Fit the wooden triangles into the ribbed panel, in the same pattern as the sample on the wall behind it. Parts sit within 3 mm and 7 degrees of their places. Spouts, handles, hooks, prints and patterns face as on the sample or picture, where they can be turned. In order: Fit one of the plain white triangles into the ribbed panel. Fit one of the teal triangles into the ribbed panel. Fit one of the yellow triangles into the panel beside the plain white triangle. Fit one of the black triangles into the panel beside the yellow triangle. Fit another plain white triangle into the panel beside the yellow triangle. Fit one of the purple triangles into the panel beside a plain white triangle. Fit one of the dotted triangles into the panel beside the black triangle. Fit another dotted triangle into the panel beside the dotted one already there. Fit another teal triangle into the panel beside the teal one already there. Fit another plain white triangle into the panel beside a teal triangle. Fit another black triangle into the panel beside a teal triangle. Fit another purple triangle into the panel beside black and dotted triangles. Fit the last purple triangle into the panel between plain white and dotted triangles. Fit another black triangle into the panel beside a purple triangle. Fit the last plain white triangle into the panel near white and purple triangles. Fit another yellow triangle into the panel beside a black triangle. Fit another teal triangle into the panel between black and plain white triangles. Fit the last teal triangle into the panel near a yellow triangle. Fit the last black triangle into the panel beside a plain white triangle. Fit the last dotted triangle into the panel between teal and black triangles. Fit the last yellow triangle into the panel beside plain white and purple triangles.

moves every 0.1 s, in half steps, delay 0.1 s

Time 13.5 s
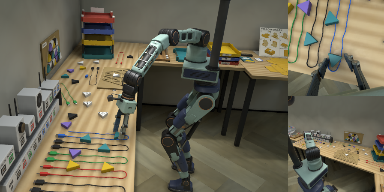C525 R479689541479597490457500590059e537588617

hold
hold
hold
R500498500500500500495
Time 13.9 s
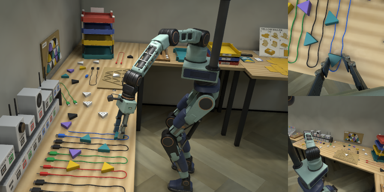C525 R479689541479597490457500590046e537588617

R499486501
R500470506
R500446517499498499500
R499428531
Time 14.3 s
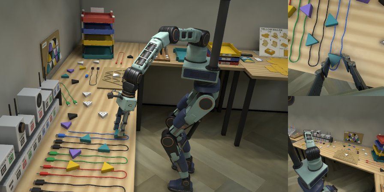C525 R479685542479597489457501590046e537585617

R500418550497498497500e489400555
R500420566496498496500
R498430582496496496500
R497444590499498496500
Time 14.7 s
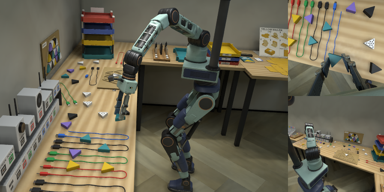C525 R478667554481597485455504589046e535563628

R497458596502498496500
R496470603502498496500
R497480607502498496500
R497486610503498494500
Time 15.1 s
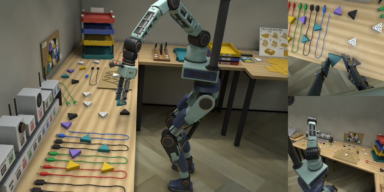C525 R477658579483597485453506588046e535543648

R496492609
R496496606503500497500
R497498607504500496500
R497500607
